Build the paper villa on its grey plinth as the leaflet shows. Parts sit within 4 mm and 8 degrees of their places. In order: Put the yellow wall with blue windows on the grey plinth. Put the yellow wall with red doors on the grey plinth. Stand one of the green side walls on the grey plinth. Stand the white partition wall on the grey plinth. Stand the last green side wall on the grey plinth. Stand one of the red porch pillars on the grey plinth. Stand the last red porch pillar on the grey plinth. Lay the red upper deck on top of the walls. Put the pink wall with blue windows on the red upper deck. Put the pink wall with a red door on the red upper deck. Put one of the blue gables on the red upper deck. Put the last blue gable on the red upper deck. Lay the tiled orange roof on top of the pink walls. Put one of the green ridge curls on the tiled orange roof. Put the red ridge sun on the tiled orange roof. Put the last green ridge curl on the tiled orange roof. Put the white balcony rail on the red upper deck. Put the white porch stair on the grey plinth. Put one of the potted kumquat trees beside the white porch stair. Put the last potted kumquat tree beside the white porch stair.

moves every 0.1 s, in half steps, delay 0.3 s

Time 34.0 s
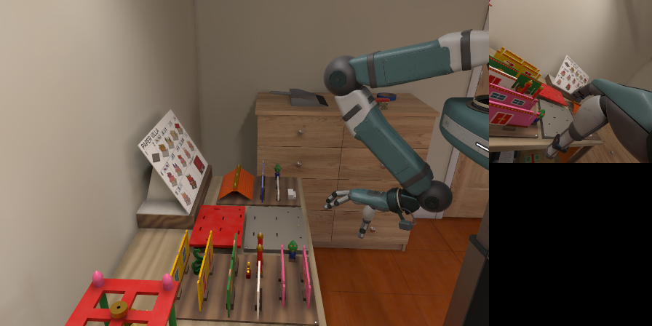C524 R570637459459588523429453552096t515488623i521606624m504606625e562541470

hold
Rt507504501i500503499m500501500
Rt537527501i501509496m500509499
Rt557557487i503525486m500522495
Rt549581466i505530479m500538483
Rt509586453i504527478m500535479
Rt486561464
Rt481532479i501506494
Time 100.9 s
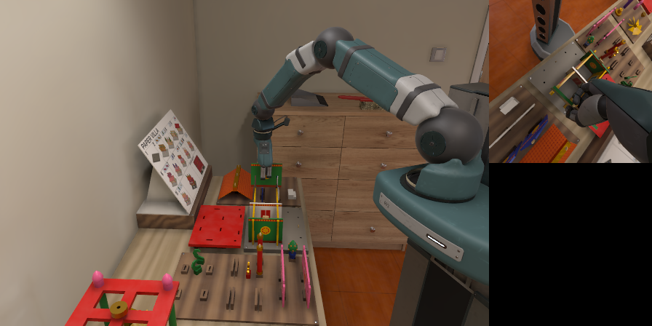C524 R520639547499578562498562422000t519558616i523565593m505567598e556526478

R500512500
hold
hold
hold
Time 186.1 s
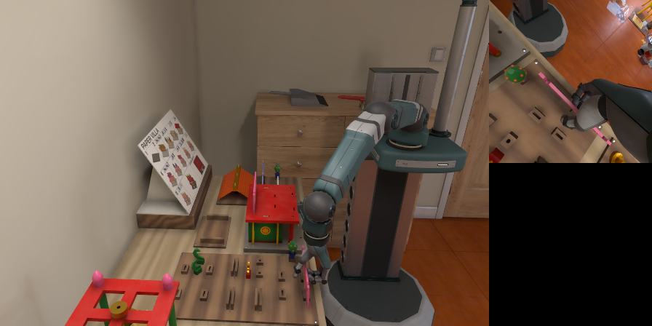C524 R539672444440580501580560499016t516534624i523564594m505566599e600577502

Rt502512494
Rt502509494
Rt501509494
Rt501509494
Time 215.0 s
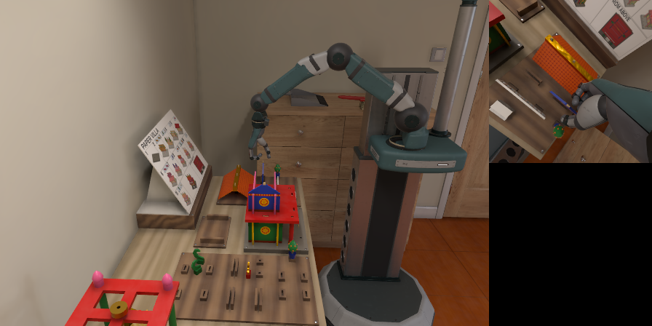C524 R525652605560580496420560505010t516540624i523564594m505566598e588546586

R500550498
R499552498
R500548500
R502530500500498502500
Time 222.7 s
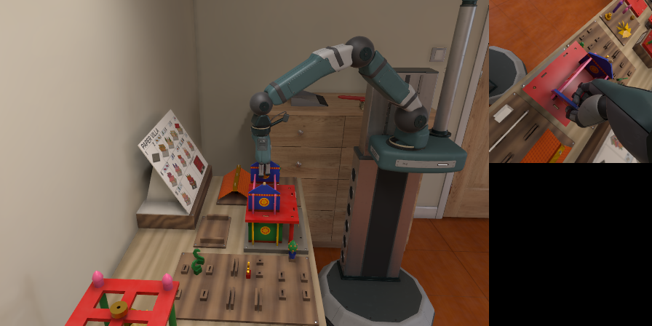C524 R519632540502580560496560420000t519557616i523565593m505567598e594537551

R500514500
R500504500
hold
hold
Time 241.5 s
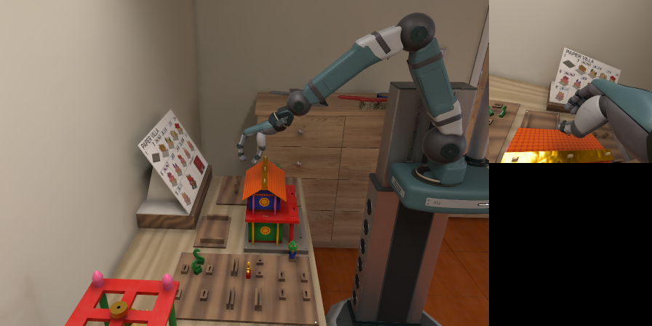C524 R502615514471592472418491557026t515527625i521567626m504568625e613520503

R480524497477518511500
R488522499488510507500
R496514499495504505500
hold
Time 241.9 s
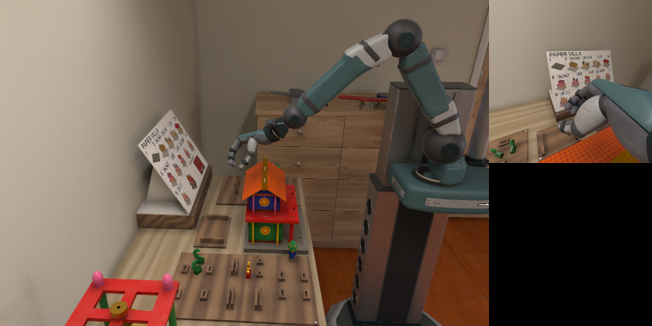C524 R494619512452577458434499575026t515527625i521567626m504568625e606524504

hold
hold
B505500500
B513500500
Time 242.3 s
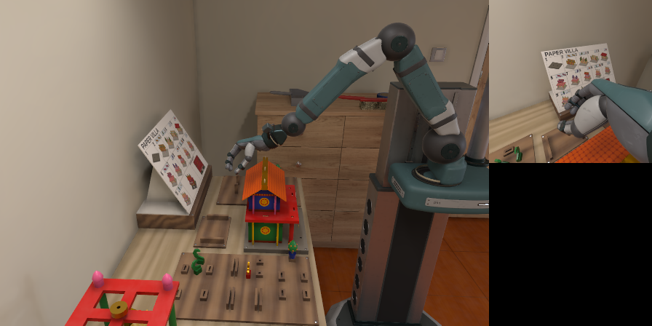C524 R493621511448574457436500577026t515527625i521567626m504568625e604525504

B522500500
B531500500
B539500499
B546500499
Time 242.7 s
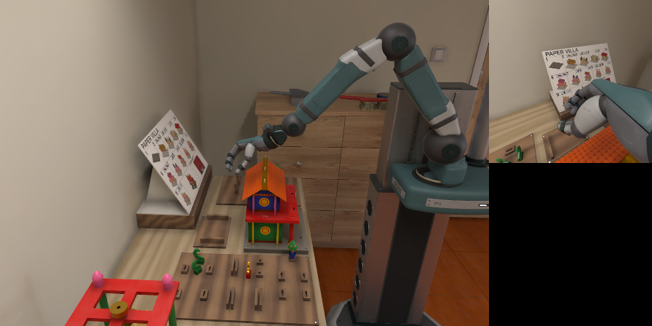C524 R492621508448574457436500577026t515527625i521567626m504568625e604525499

B553500499
B559500500
B563500500
B566500500
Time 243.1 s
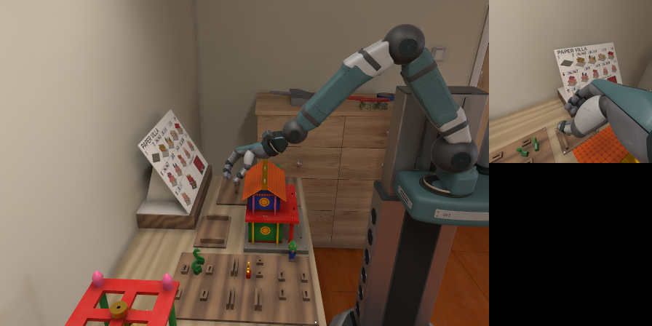C524 R491621490448574457436500577026t515527625i521567626m504568625e602525480

B568500499
B569500499
B569500499
B568500499
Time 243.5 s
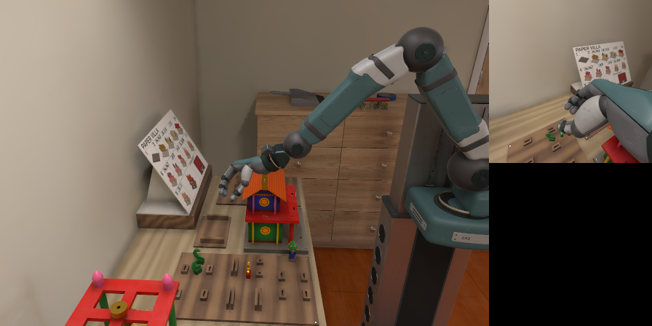C524 R489621463448574457436500577026t515527625i521567626m504568625e601525451

B565500499
B560500500
B555500500
B549500500
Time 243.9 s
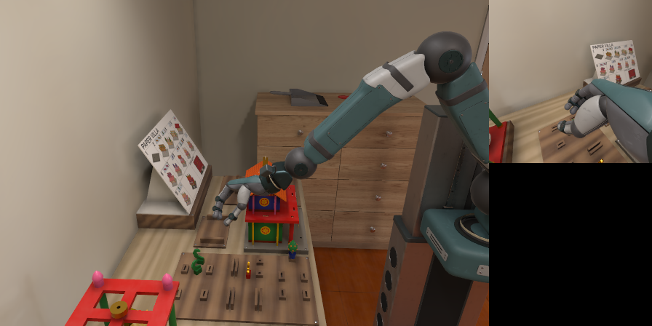C524 R487621429448574457437500577026t515527625i521567626m504568625e599525422

B542500499
B534500499
B525500500
B516500500
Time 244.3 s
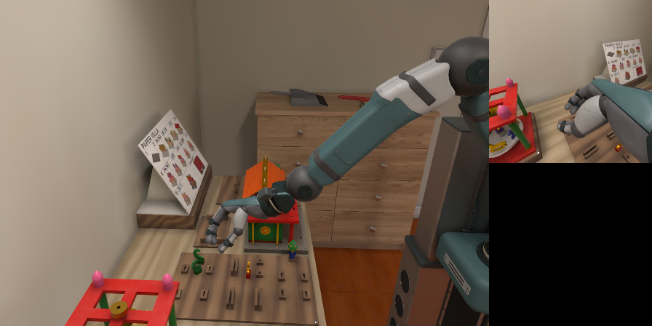C524 R486621410448574457437500577026t515527625i521567626m504568625e597525400

B508500500
B505500496
B508500487
B516500474
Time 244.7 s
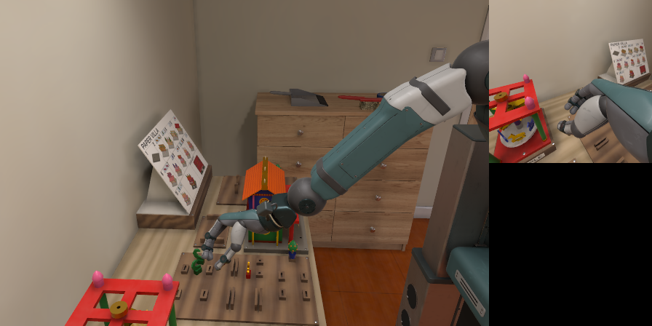C524 R485621400448574457437500578026t515527625i521567626m504568625e596525392

R500500498 B524499462
R500500500 B531499452
B537498444
B542498437
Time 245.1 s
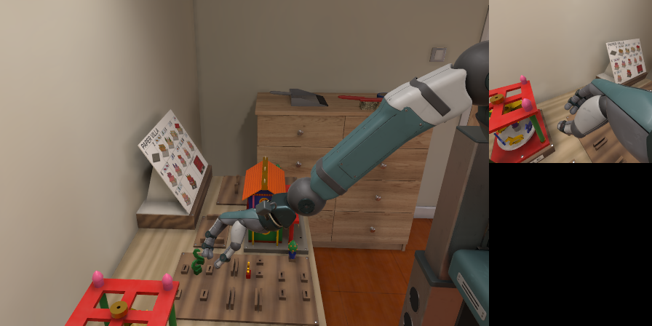C524 R485621404446574460441500581026t515527625i521567626m504568625e595525389

R500500500 B546497430
B549497426
B551496423
B551496423
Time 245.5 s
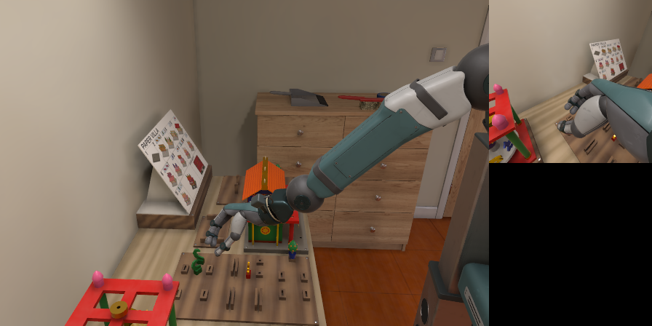C524 R486621415440574470456500590026t515527625i521567626m504568625e591525381

B550496424
R500502502 B549496427
B546497431
B542497437
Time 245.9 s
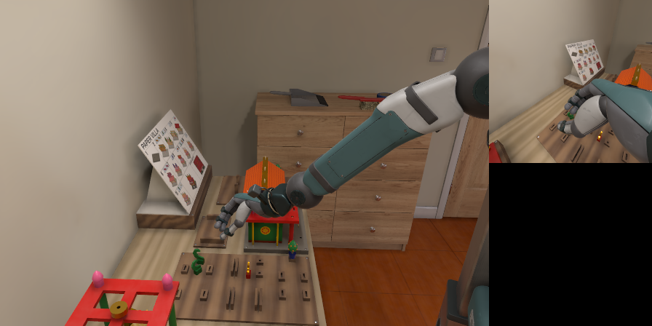C524 R490621430434574486479500598026t515527625i521567626m504568625e584525371

B538497443
B532498453
R500500500 B525499465
R500500500 B518499474
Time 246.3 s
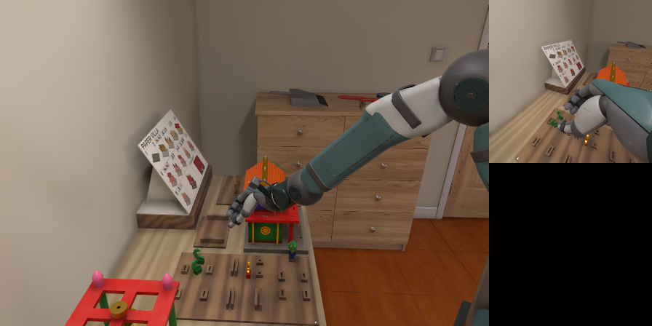C524 R497621443433574501502500600026t515527625i521567626m504568625e576525365

B511499483
R500498500
hold
hold
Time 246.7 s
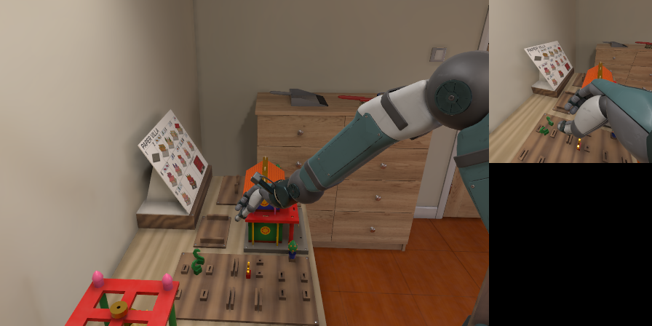C524 R499621447433574506510500600026t515527625i521567626m504568625e572525362

hold
hold
R491502508 B500500500
R480504517
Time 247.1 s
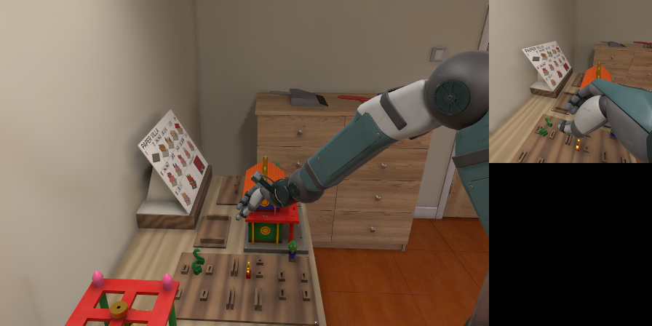C524 R499621447433574506510500600026t515527625i521567626m504568625e572525362

R466512525500498500500
R454520533500496500500
R443530542500496500500
R436540548500496500500
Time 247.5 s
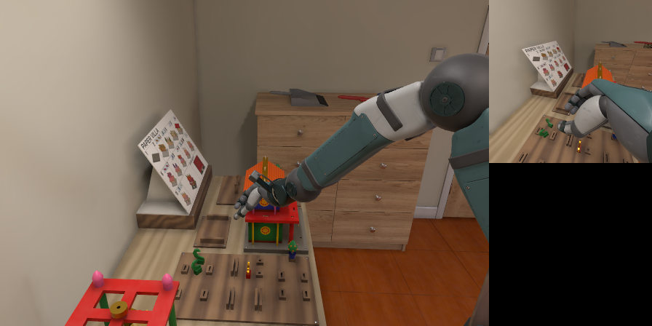C524 R496622449433574506509501600026t515527625i521567626m504568625e570527365

R432546550
R433552548501496502500
R438558545
R443564542501498502500
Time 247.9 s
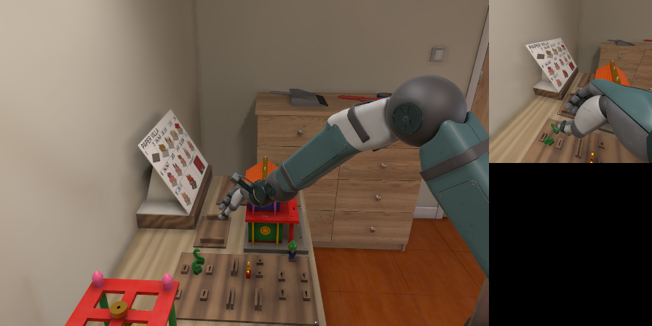C524 R483629458433574504506501600026t515527625i521567626m504568625e560539375

R449568536500498500500
R458572530500498500500
R471568522
R483560515
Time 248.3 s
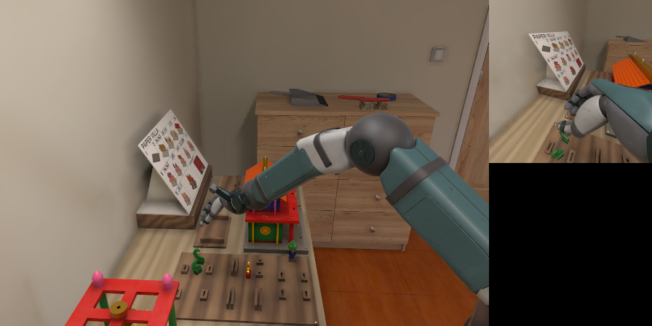C524 R470642468433574502504501600026t515527625i521567626m504568625e551556383

R492542507
R499526503
R501512502
hold
